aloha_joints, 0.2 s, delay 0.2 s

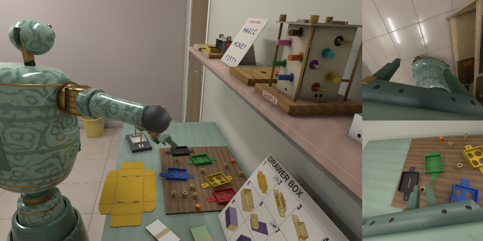R joints 88 97 -111 138 43 -86 -52, 379 -482 904, 54 -46 -71, -66 -75 -1, 15. L joints 7 -3 -9 111 51 -142 63, 371 178 725, 0 0 -100, 0 -100 0, 110. Torso joints 297. Base. Camera -587 -897 1482, 85 34 -40, 38 -92 4
[0.119, -0.059, -0.161, 1.941, 0.893, -2.470, 1.098, 1.00, 1.538, 1.694, -1.934, 2.409, 0.756, -1.497, -0.900, 0.14, 0.297, 0.000, 0.000, 0.000]

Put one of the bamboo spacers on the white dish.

[0.119, -0.059, -0.161, 1.941, 0.894, -2.470, 1.098, 1.00, 1.611, 1.482, -1.796, 2.443, 1.033, -1.723, -0.878, 0.00, 0.297, 0.000, 0.000, 0.000]
